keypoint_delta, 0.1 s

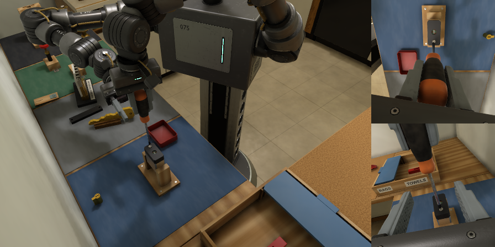R -166 553 582, 53 26 -81, -84 0 -55, 60. L -133 492 538, 0 100 0, -92 0 -38, 29. Base. Camera 1689, -3 72 69, 100 4 0

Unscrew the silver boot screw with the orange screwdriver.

R500500499 L500501498525500521474500478 B500500500
